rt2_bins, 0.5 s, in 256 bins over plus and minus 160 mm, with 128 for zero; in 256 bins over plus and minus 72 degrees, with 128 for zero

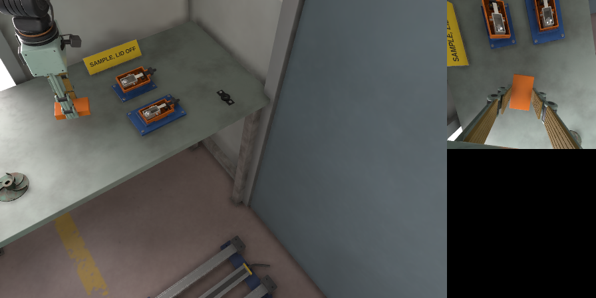R 488 541 69, 0 0 -100, -34 -94 0, 54. Camera 403 -267 835, 38 44 -81, 80 -59 6

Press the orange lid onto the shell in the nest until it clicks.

0 212 81 135 128 128 146 197
